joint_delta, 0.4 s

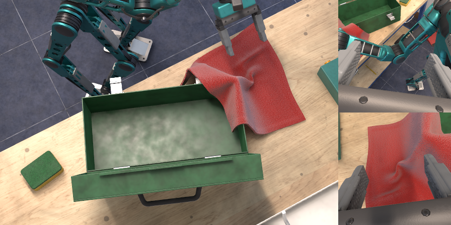R joints 43 -18 -8 95 129 105 35, 566 -207 159, 49 -54 -68, -74 -67 0, 82. L joints 92 36 -28 109 -53 90 -12, 291 69 456, -8 -84 -54, -97 20 -16, 94. Torso joints 220. Camera 623 -842 1463, -14 29 -95, 95 30 -5

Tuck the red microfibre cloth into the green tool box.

R402521495477523405577500 L499501500501500500500500
